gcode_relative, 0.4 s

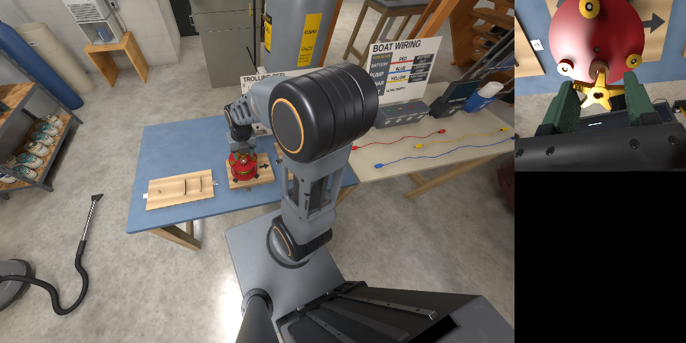R 409 37 1005, 1 0 -100, -10 -99 0, 51. Base. Head -22 58. Camera 4 141 1536, 49 -20 -85, -37 -93 0

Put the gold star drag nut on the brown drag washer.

G91 G1 X-0.2 Y-0.7 Z-11.4 A0.2 B0.5 C0.1 S41.2
